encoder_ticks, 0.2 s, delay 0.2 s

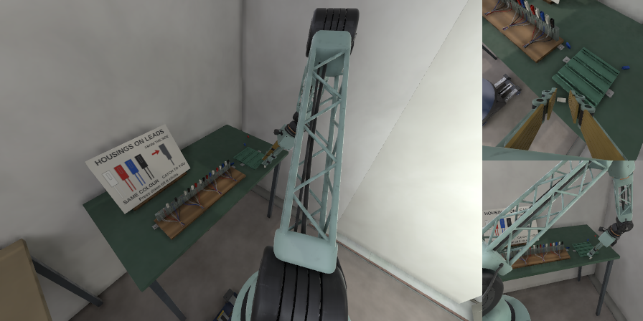R joints 66 55 97 45 44 -138, 503 -652 56, 41 28 -87, 57 -82 0, 34. Torso joints 181. Camera 35 145 820, 49 -58 -65, -76 -64 0
2798,2676,3149,2561,2546,477,34,181

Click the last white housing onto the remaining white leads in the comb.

2798,2692,3150,2577,2533,462,34,181
